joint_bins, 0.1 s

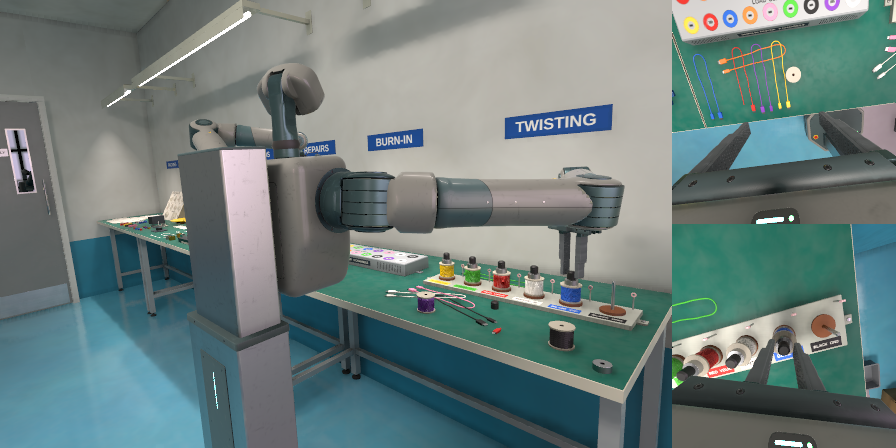R joints 84 47 -80 73 -96 94 -130, 708 -412 108, 0 0 -100, -41 -91 0, 34. L joints -9 119 16 120 117 -81 34, 430 447 283, 0 0 -100, 0 -100 0, 128. Torso joints 660. Base. Camera -482 -752 456, 66 73 -16, 73 -68 -6

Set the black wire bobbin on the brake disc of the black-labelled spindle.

128 128 128 128 128 128 128 68 128 128 128 128 128 128 128 255 128 128 128 128
